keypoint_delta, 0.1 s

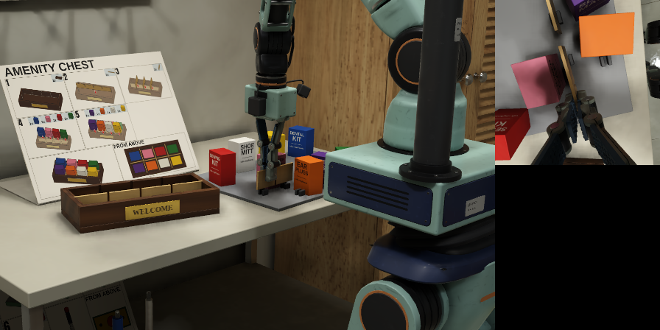R 55 472 1678, 0 100 2, 72 1 -69, 3. Base. Camera 1389, 1 26 96, 100 -2 0

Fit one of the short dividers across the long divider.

R498456498503500496497499503
